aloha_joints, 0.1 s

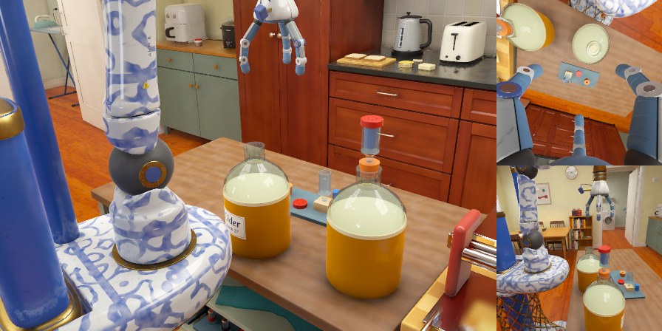R joints 5 0 11 92 0 88 -84, 417 37 1265, 0 0 -100, 0 100 0, 121, tips 0 -68 147, 59 34 147, -59 34 147. Torso joints 593. Base. Camera -231 -695 1467, 55 73 -41, 78 -62 -6
[0.093, -0.002, 0.195, 1.604, -0.001, 1.544, -1.467, 0.85, 0.000, -0.068, 0.147, 0.059, 0.034, 0.147, -0.059, 0.034, 0.147, 0.593, 0.000, 0.000, 0.000]

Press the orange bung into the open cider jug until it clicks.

[0.060, 0.066, 0.222, 1.673, -0.016, 1.408, -1.416, 0.74, 0.000, -0.063, 0.147, 0.050, 0.029, 0.147, -0.050, 0.029, 0.147, 0.593, 0.000, 0.000, 0.000]
